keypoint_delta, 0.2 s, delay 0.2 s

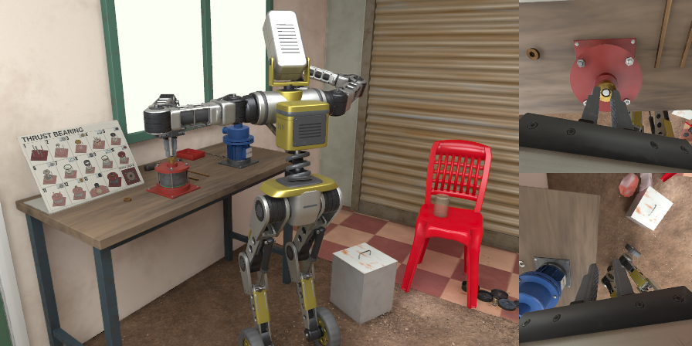R 186 329 2033, 0 100 0, 95 0 -30, 24. L -359 433 1610, 0 100 0, 78 0 62, 18. Base. Camera 591, 0 31 95, 100 0 0

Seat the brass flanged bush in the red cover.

R500500500 L500512500 B500500500
